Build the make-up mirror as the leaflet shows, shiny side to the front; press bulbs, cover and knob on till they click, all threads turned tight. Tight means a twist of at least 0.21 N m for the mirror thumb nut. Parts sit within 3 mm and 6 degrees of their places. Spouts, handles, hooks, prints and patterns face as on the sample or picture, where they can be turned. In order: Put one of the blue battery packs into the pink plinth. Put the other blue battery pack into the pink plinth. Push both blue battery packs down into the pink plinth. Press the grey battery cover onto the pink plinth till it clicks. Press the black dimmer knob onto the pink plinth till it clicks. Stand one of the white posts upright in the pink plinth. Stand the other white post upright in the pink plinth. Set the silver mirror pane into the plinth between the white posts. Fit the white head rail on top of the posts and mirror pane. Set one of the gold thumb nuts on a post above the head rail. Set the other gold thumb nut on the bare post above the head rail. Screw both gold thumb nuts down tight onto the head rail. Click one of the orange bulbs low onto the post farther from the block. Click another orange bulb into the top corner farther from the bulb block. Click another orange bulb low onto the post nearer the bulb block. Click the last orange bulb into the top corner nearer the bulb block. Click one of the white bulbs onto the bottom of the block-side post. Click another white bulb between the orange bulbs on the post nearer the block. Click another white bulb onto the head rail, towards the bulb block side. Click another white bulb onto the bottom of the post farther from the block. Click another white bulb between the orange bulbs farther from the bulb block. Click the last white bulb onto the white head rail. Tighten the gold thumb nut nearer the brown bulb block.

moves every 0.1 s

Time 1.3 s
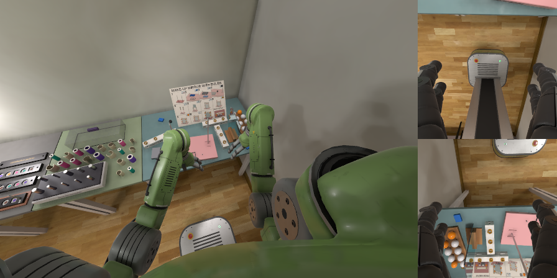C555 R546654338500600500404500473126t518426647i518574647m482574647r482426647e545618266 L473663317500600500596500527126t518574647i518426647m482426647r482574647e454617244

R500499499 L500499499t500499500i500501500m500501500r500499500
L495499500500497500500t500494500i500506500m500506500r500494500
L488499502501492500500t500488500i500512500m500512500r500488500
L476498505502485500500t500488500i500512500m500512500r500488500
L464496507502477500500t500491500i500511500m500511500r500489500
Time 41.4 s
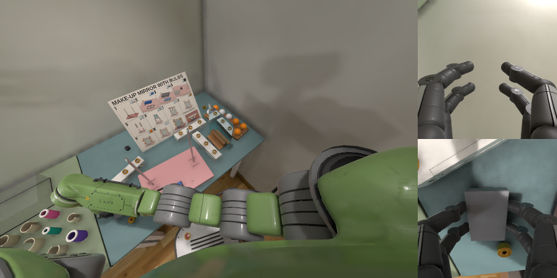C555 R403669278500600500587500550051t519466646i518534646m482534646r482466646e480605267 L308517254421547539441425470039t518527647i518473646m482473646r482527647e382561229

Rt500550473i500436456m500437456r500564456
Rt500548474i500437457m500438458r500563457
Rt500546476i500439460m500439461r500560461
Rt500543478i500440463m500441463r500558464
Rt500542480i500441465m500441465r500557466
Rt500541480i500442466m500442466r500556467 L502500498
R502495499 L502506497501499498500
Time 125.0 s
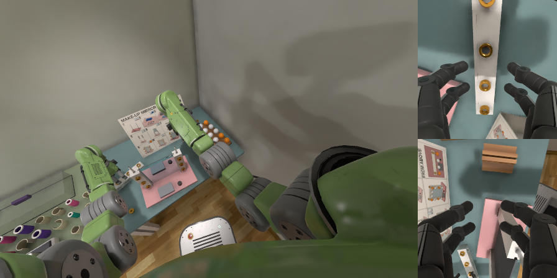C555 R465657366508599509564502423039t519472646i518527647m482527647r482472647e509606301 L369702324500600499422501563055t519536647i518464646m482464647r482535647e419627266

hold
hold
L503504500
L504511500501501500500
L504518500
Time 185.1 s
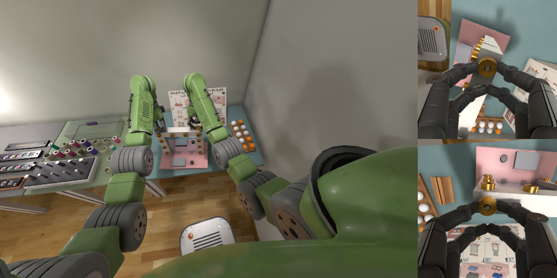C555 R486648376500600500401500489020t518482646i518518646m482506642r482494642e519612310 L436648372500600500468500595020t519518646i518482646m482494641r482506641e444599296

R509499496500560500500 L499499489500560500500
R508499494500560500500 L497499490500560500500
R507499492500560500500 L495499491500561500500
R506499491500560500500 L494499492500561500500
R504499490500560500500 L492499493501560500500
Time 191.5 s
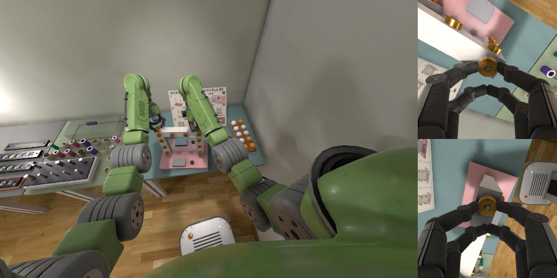C555 R483648370500600499533499406019t518483646i518518646m482505641r482495641e519605305 L430648375500600500414500448020t519518646i518482645m482494641r482505641e441602299

R502498509501561500500 L509497500500560500500
R504498508500561500500e498503512 L509497498500558500500
R506498507500561500500e500500509 L507497497500548500500t499477490i500533483e502494501
R507498506501559500500 L505497496500537500500e502492500
R506498504501548500500 L504497496500531500500
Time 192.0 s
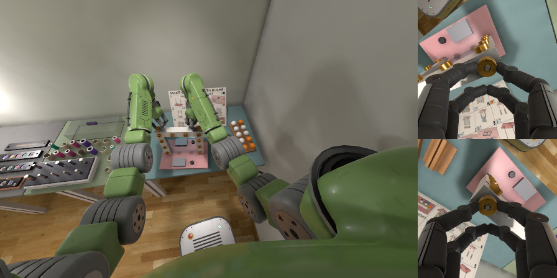C555 R484648375500600500430500429019t518483646i518518646m482505641r482495641e518609309 L434648375501600500410501544019t519517646i518482646m482494641r482505641e443600299

R506498502500537500500 L504497496500531500500
R505498501500531500500 L504497495500531500500
R505498500500530500500 L503497495500530501500
R505498500500530500500 L503497494500530501500
R505498499500530500500 L502497494500530500500
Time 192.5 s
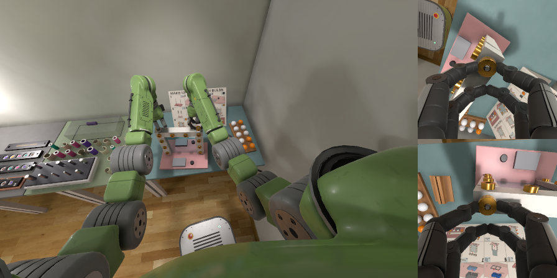C555 R487649376500600500400500494019t519483646i518518646m482505641r482495641e519612310 L436649373500600500453500588020t518517646i518482646m482494641r482505641e444599297

R505498498500530500500 L502498494500530500500
R505498498500531500500 L501497494500531500500
R505498498500531500500 L501497494500531501500
R505498497500530500500 L500497494500530501500
R504498496500530500500 L499497494500530500500
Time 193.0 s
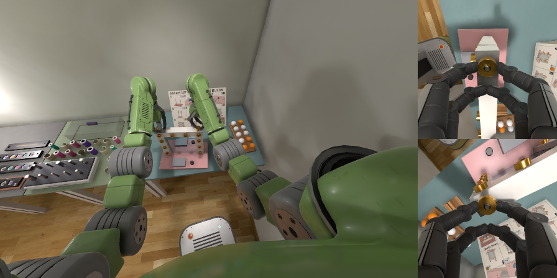C555 R489649376500600500412500548019t518483646i518518646m482505641r482495641e520614310 L436649370500600500507500600019t518517646i518482646m482494641r482505641e444598294

R504498496500531500500 L499497494500530500500
R504498495500531500500 L498497494500531501500
R503498495499531500500 L498498494500531501500
R502498495499531500500 L498498495500531500500
R502498494500531500500 L497498495500531500500
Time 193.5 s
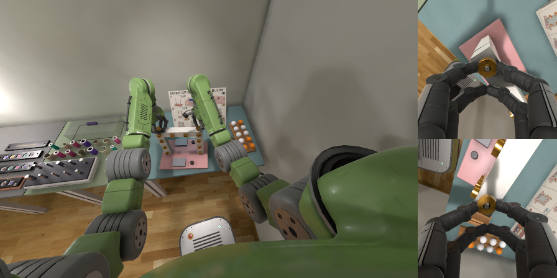C555 R491649374500600500452500588019t518482646i518517646m482505641r482495641e521614308 L435649368500600499560501580019t519517646i518482646m482494641r482505641e444596292

R501498494500531500500 L496498495500531500500
R501498494500530500500t501524488i499466482 L497498496500528500500
R501498495500523500500i499466482 L498498497501518500500
R500498496500515500500i498466482 Le500503501
R498498496500511501500t502525488i498467482 L500498498500502500500
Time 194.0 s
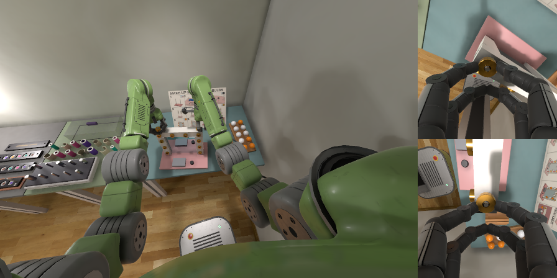C555 R492648372501600500495500600018t517482646i518516646m482505641r482495641e522613307 L434648367500600500585500552020t519517646i518482646m482494641r482505641e443595290

R499499499500496500500i498468483 L500499499500500500500
R499499500i498468483
Ri498468483
Rt500525488i498469483
Ri498469483
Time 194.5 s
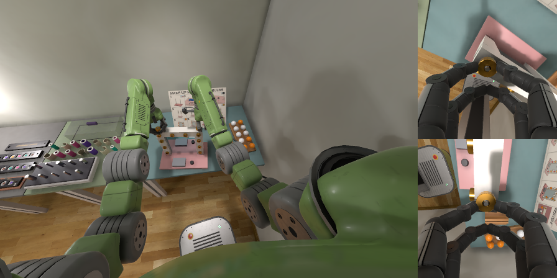C555 R492648373501600500492500600017t518482646i518516646m482505641r482495641e522613307 L434648367500600500585500553020t519517646i518482646m482494641r482505641e443595291

R497499498500503500500i498469483
R494498496500511501500i498469483
R493498494500518502500i498469483
R493498494500521501500i498469483
R493498494500521501500i498469483
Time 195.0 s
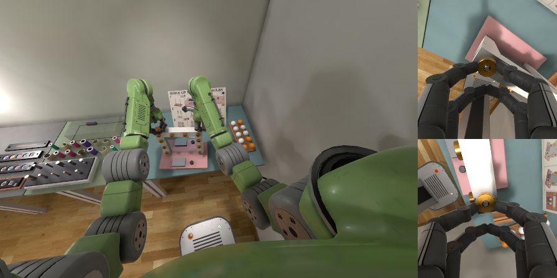C555 R491648371501600500518500598017t516482646i518515645m482505641r482495641e521613306 L433648367499600500585501553020t519517646i518481646m482494641r482505641e442595291

R493498495500521501500t503525488i497469484
R492498496500518501500i497469483
R492498497
hold
R498500500500499500500 L498500499500500500500
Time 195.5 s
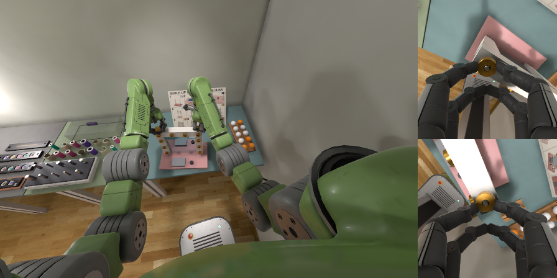C555 R491648371500600500536500593017t516483646i518515645m482505641r482495641e521613305 L433648368499600500585501553020t519517646i518481646m482494641r482505641e442595291

hold
L498500499
hold
hold
R489498501t500512495i500485493m500490495r500511495
R485497501t500501500i500500501m500499500r500501500
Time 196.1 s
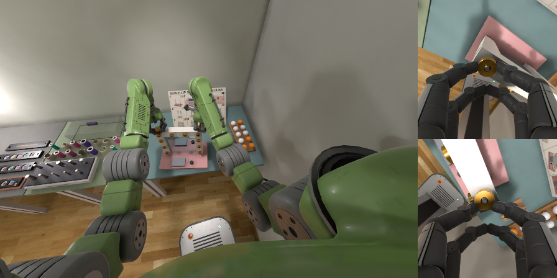C555 R492649371501600500536500593014t517483646i518513644m482505641r482495642e521613306 L433648368499600500584501554020t519517646i518482646m482494641r482505641e442595292

R485497500500499501500t500499500i500501500m500501500r500499500 Lt499477489i501534482
R487497499500496501500t501499500m500501500r500499500
R493499501500481500500t501499499i500497498m500502499r500498499e499494502 Le501501501
R498499503500464501500t501498499i500497498
R500499504500455501500t501493500i500504499m500512502r500488502
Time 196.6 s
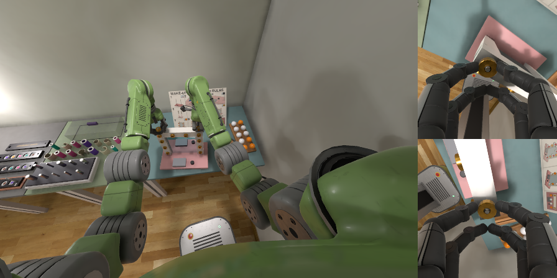C555 R490649372500600500519500598023t517480646i518519646m482508642r482492642e521612306 L434649367500600500584500554020t519518646i518482646m482494641r482505641e443596291

R500500504500453500500i500507500m500514504r500485504
R498499505500454500500t500496501i500509501m500514504r500485504
R497499505500455500500t500502500i500500501m500503503r500498503
R496499504500455500500t500509501i500491501m500498502r500502502
R495499503501458500500t500512500m500492501r500508501
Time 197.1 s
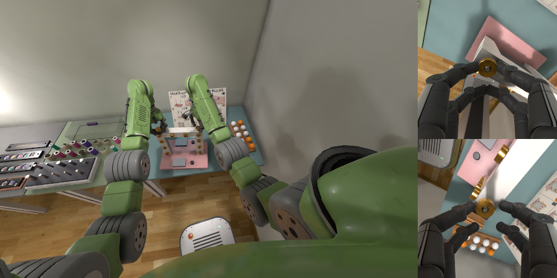C555 R488649375500600499432501573029t518477646i518522646m482520646r482480646e520607308 L434649367499600500584501554020t519518646i518482646m482494641r482505641e443597291

R497499501501474500500t500507500i500496500m500496500r500505500
R499500500500491500500t500499499i500495500m500495500r500505500
Rt500509496i500491496m500492496r500509496 Li501533483
Rt500519492i500478490m500479490r500521490 Li501533483
R501499500t500529487i500469482m500470482r500530482 Li501533483
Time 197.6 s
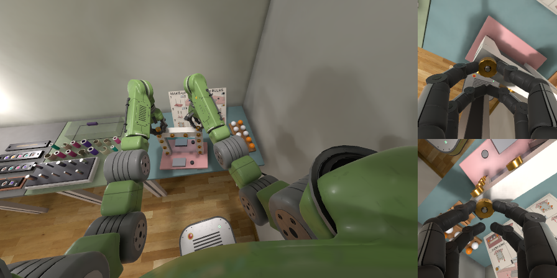C555 R487649376500600499416500555020t519478647i518515646m482512645r482489645e520606309 L434649367500600500584500554020t519518646i518482646m482494641r482505641e443597291

Ri500469483m500476486 Li501533483
R501498500501502500500r500522487 Li501533483
R501498500501508500500i500469483 Li502533483
R502498499501515500500m500479488 Li502533483
R503498499501518500500 Li502533483
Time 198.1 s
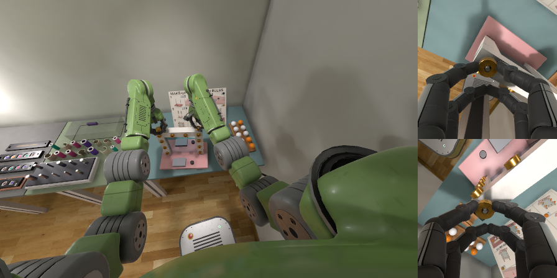C555 R488649375500600500422500563016t520481646i518513645m482505642r482495642e520607308 L434649368500600500584500554020t519518646i518482646m482494641r482505641e443597291

R503498499500517500500 Li502533483
R503498500500511500500 Li502533483
Li502533483
R502498501501503500500 Li502533483
Li502533483
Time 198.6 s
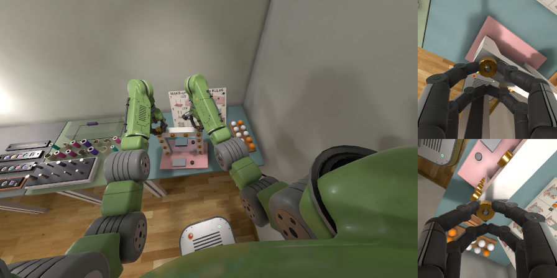C555 R488649375500600499433500574015t519482646i518513645m482505642r482495642e521608308 L434649368500600500584500554020t519518646i518482646m482494641r482505641e443597291

Li502533483
Rt499519492i501476488m500484491r500516491 Lt499481492i502526488m500514493r500486493
Rt500507498i500491497m500494498r500506498 Lt500494498i501509497m500505498r500495498
R502497502t500499500i500501500m500501500r500499500 L499499499t500501500i500499500m500499500r500501500
Rt500499500i500501500m500501500r500499500 Lt500501500m500499500
Rt500499499i500502499m500502499r500499499 Lt500501500i500498500m500499500r500501500
Rt500499500i500502500m500502500r500498500 Lt500501500i500498500m500498500r500502500
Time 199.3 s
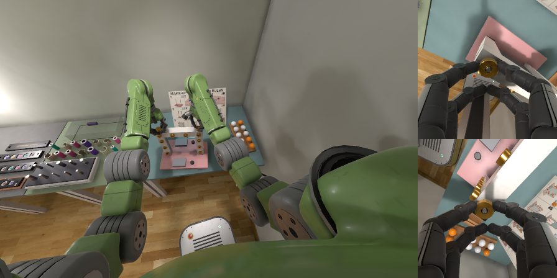C555 R488649375500600500433500575021t519478647i518515646m482507642r482493643e521608308 L434649367499600500585501553025t519521647i518480646m482492642r482507642e443596291

R502498499t500496499i500507500m500508501r500492501 Lt500505499i500494500m500492501r500508501
Rt500494500i500510501m500513503r500486503 Lt499507499i500493500m500487503r500514503
R501498498500500500500t499494500m500514504r500485503 L501498498t499505500i500496500m500486504r500515504
R500496498t499498500m500511503r500488503 L501496498t499501500i500498500m500489503r500512503
R501492498t500503500i500501501r500494502 L500493498t500498500i500502500m500499502r500501502
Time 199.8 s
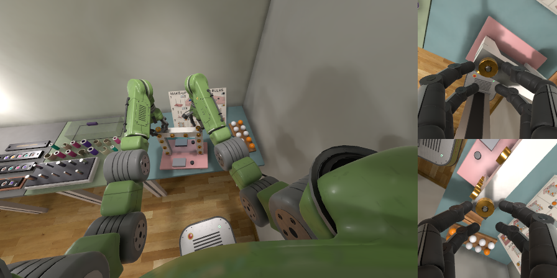C555 R489648375500600500434500575037t518472647i518525646m482522646r482478646e521607308 L434649367499600500585501553037t518527646i518474646m482478645r482522645e443596291

R503484499501499500500m500503501r500497501 L500486498t500492500i500508500m500508501r500492501
R509480498502497501500 L501480499501500500500t500489500i500511500m500510501r500490501
R527485497505492504500 L502474501503502499500t500489500i500511500m500510500r500490500
R546494497507487506500 L502471503505504499500t500490500i500510500m500505500r500495500
R559502499507486507500 L502474503506504500500t500496500i500504500m500504500r500497500
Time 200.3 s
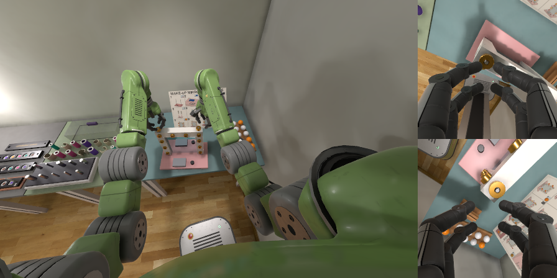C555 R497641375496600505428493569033t519475646i518525647m482525647r482475647e528608303 L434640368500600503586498552015t519515646i518485646m482487647r482513646e444591290

R564506501506487506500 L502482503505503501500i500501500m500501500r500499500
R565507502506488506500 L501491502t500495498i500508497m500510497r500490497
R563506503507488506500 L500497501501500500500t500498500i500502500m500501500r500499500
R556506502508488506500 Lt500493498i500510496m500511496r500490496
R546507501508488506500 Lt500501501i500498501m500497501r500503501
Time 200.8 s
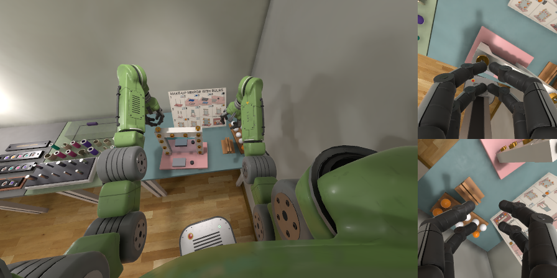C555 R532645377479596517415473545033t519475646i518525647m482525647r482475647e545617296 L434633370500600509587496549001t519509646i518492645m482493646r482507645e443591290

R533506499506491504500 Lr500503501
R522503498505494502500 Li500496502
R510502498503497501500
R502500499
Re499490500
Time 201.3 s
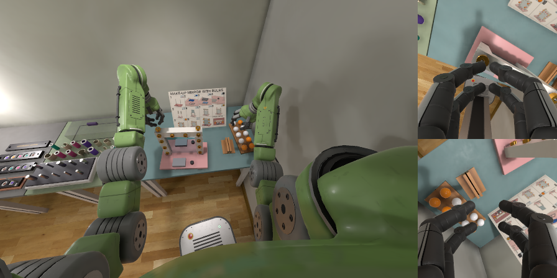C555 R542647377472594521412466534033t519475646i518525647m482525647r482475647e550620294 L434633370500600509587496549004t519510646i518490646m482490646r482510646e443591290

Re499491499 Le500501502
hold
hold
hold
hold
hold
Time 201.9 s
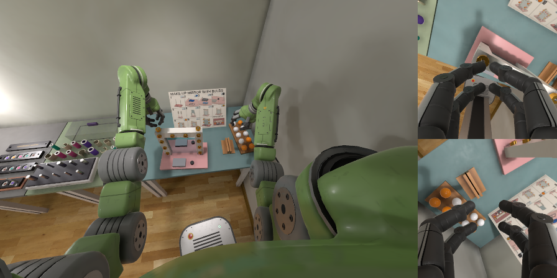C555 R542647377472594521412466534033t519475646i518525647m482525647r482475647e550618293 L434634370500600509587496549004t519510646i518490646m482490646r482510646e443592290

R500500498
hold
hold
hold
B502500505
B508501519
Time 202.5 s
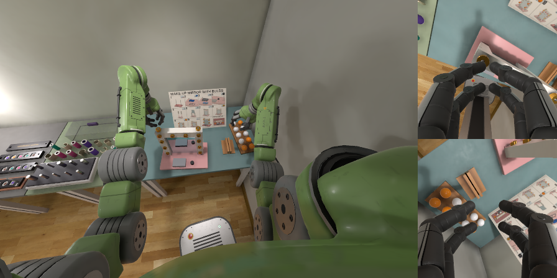C555 R542648377472594521412466534033t519475646i518525647m482525647r482475647e550618293 L434634370500600509587496549004t519510646i518490646m482490646r482510646e443592290

B516502537
B522503550
B524503554
R496500501 B521503549
B515502535
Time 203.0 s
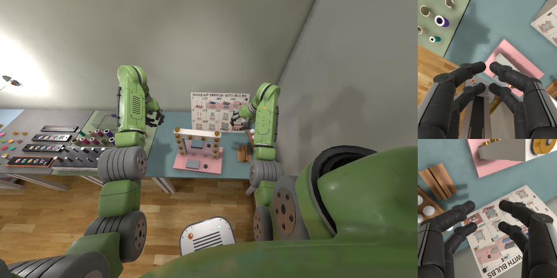C555 R542648377473594521412467534033t519475646i518525647m482525647r482475647e550618291 L434635370500600508587496549004t519510646i518490646m482490646r482510646e443592289

B507501516
hold
hold
hold
hold
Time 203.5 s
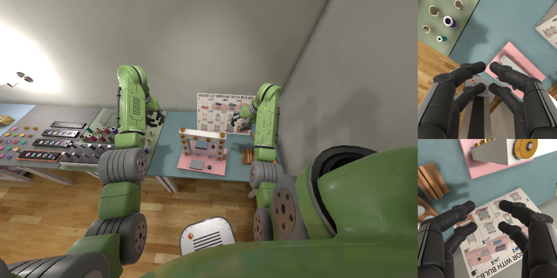C555 R542647377472594522412466534033t519475646i518525647m482525647r482475647e549619294 L434633370500600509587496548004t519510646i518490646m482490646r482510646e442592291

hold
hold
hold
hold
hold
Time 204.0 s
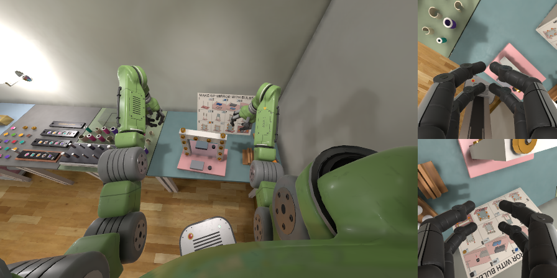C555 R542648376473594521412467534033t519475646i518525647m482525647r482475647e551618291 L434634370500600508587496549004t519510646i518490646m482490646r482510646e443592289

hold
R500502499 L500502499
R499508501e500507503 L499508500e499507503
R498513501e500514503 L498514500e499514502
R499518499e500519502 L499518499e500518501
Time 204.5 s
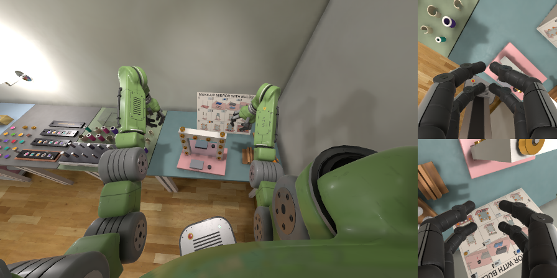C555 R542648377472594521412466534033t519475646i518525647m482525647r482475647e550619293 L434635370500600509587496549004t519510646i518490646m482490646r482510646e443592290

R499521498e500521500 L499521499e500521501
R500524497e500523500 L500524498e500523501
R500525498e500524501 L500525497e500524501
R500522499e500523502 L500523498e500523501
R500522499e500522502 L500522499e500523502
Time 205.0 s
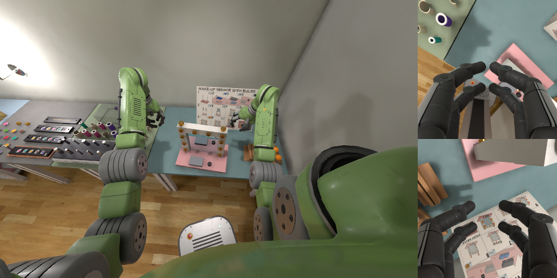C555 R542649377472594521412466534033t519475646i518525647m482525647r482475647e550619293 L434636370500600509587496549004t519510646i518490646m482490646r482510646e443593290

R500521499e500522501 L500521499e500522502
R500522499e500522502 L500521499e500522502
R500520499e500522502 L499521499e499521502
R499521498e500522502 L499521498e499522501
R499521498e500522501 L500521498e500522501
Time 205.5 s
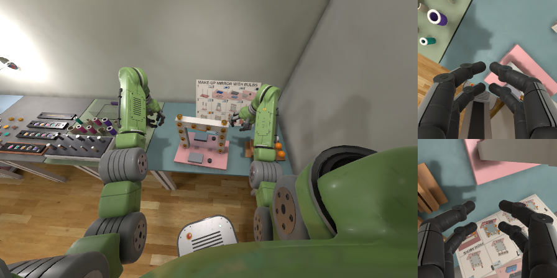C555 R542649377472594521412466534033t519475646i518525647m482525647r482475647e550619292 L434636370500600509587496549004t519510646i518490646m482490646r482510646e443593290

R500520499e500521502 L500520498e500521502
R500520499e500521502 L500520499e500521502
R500520499e500521502 L499521499e499521502
R499521499e500521501 L499521499e500521501
R500520499e500521501 L500520498e500521501
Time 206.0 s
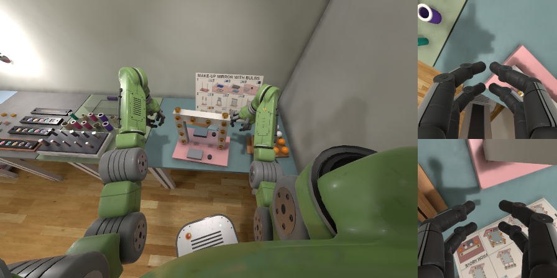C555 R542649377472594521412466534033t519475646i518525647m482525647r482475647e550619292 L434636370500600509587496549004t519510646i518490646m482490646r482510646e443593290

R500519498e500520502 L500519498e500520501
R500518499e500520502 L500519498e500520502
R499517499e500519502 L499518499e499519502
R499514499e500517502 L499514499e499516502
R500509499e500512502 L500508499e500511502
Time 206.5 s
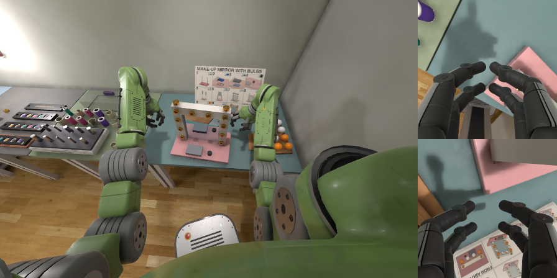C555 R542649377472594521412466534033t519475646i518525647m482525647r482475647e550619293 L434635370500600509587496549004t519510646i518490646m482490646r482510646e443592290

L500503498
hold
hold
R499500498
hold
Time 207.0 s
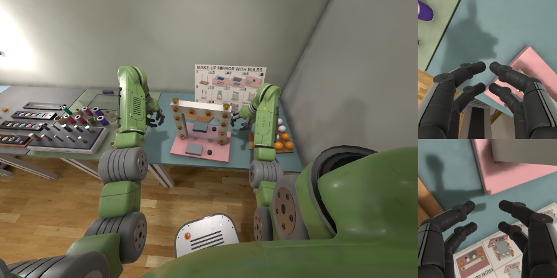C555 R542648377472594521412466534033t519475646i518525647m482525647r482475647e550619293 L434635370500600509587496549004t519510646i518490646m482490646r482510646e443592290

R500500499 L500499500
R504499497502499502500 L501493504502500498500
R509499493505498504500 L503484509503499496500
R518498487510497507500 L508470516506499494500
R526496483514495509500 L513459521508499493500
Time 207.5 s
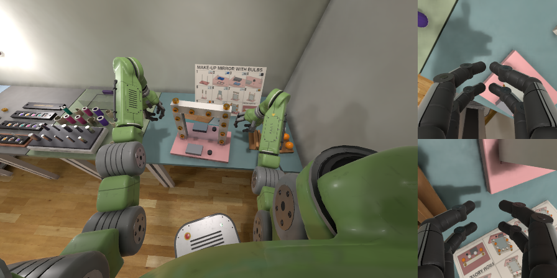C555 R547647374464589530414456527033t519475646i518525647m482525647r482475647e552622288 L437626376506599515586487549004t519510646i518490646m482490646r482510646e442589293

R530495480514494508500 L518455521508501493500
R531495480512494506500 L522455519508503494500
R535494477511493501500 L527454516509507496500
R542493473512491495500 L534453512509513499500
R546494470510490489500e509509489 L543457504508520504500
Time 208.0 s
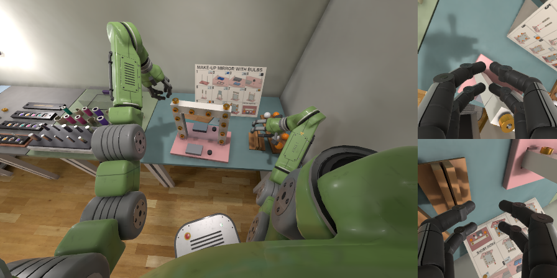C555 R567644362458579544413451503033t519475646i518525647m482525647r482475647e557629276 L452601385516595527591476533004t519510646i518490646m482490646r482510646e445577299

R547495469507490483500e507504491 L551463496508526508500
R547499469505492479500 L554476489507528512500
R547502469504495477500 L552489485507527514500
R542510473502498477500 L539504485506522513500
R535515480500502479500 L522509490504514509500
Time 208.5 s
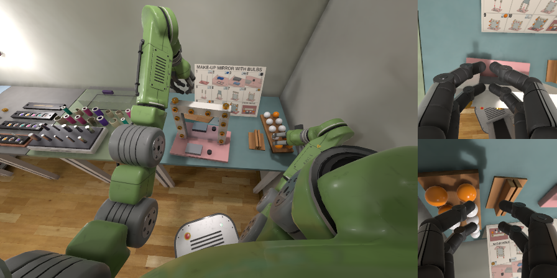C555 R591646347485587548401487491033t519475646i518525647m482525647r482475647e556630270 L476593381508594533599496487004t519510646i518490646m482490646r482510646e459572294

R523517489499504485500 L509510495502507505500
R512515498499504490500 L502507499501503503500
R504511501499503495500 L500503499500501501500
R501505500
R500501499500501499500 L500499498
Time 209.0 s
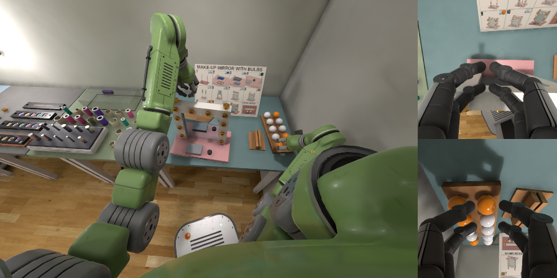C555 R597652346498588547400499496033t519475646i518525647m482525647r482475647e553634266 L478596380506594534598500482004t519510646i518490646m482490646r482510646e462575292

hold
R499499499
hold
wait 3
R499499499 L498499498
hold
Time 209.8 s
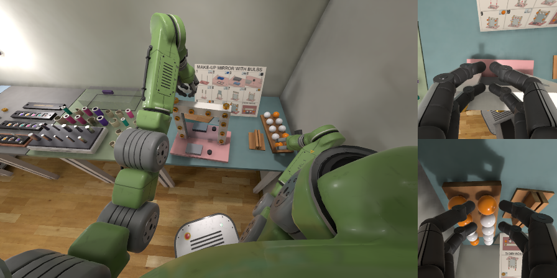C555 R597652346498588547400500497033t519475646i518525647m482525647r482475647e553634266 L478596380506594534598500482004t519510646i518490646m482490646r482510646e461575293

hold
R499500500
R499503501
R500506503
R500511506
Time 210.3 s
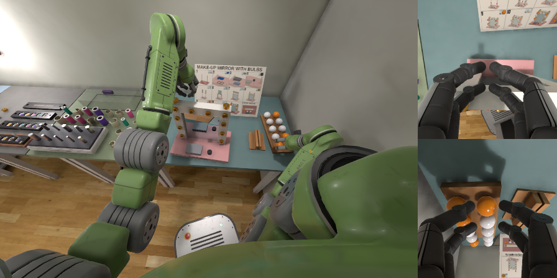C555 R597653347498588547400500497033t519475646i518525647m482525647r482475647e553634266 L478596380506594534598500482004t519510646i518490646m482490646r482510646e461575293

R499514507
R499515508
R499515507t500502500i500496500m500497500r500503500
R499512505t500508500i500491500m500492500r500508500
R500507503t500507500i500494499m500494500r500506500
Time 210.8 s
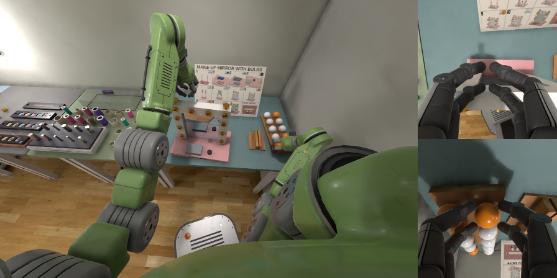C555 R597662351498588547400500497028t519478646i518522647m482522647r482478647e553636267 L478596380506594534598500482004t519510646i518490646m482490646r482510646e461575292

Rt500505499i500492498m500492498r500507498
Rt500501500i500497500m500498500r500502500
R499499499t500504500i500496500m500495500r500504500
Ri500501501m500501501r500498501
Rt500502500
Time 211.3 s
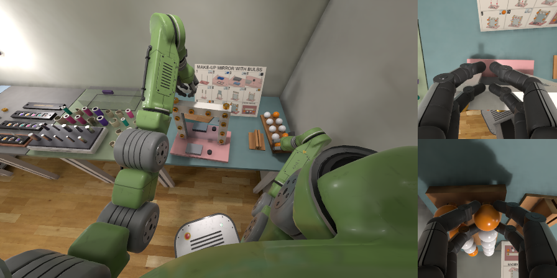C555 R597662352498588547400500497016t519484647i518516647m482517647r482482647e553637267 L478596380506594534598500482004t519510646i518490646m482490646r482510646e461575293

R500500499t499504498i500490497m500491497r500509497
Rt499509496i500481492m500482492r500518493
hold
Rt500509496i500485494m500485494r500515494
Ri500487495
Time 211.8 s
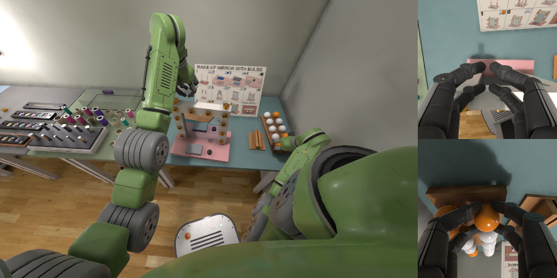C555 R597663352498588547400500497011t519485646i518513646m482514645r482484646e553637267 L478596380506594534598500482004t519510646i518490646m482490646r482510646e461575293

R499498499
R499494499
R499489499
R499480499
R499473500499501500500
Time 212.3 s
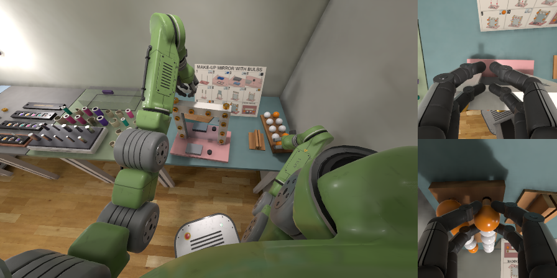C555 R597658352498588547400500497011t519486646i518513646m482514646r482484646e554635268 L478596380506594534598500482004t519510646i518490646m482490646r482510646e461575292

R497468504496509499500
R493468510493517497500
R485467522491522494500t500510496i500485493m500484493r500517493
R476467533491523490500t500511495i500482492m500482492r500520491
R464470536494515484500t499513494i500480491m500480491r500522490
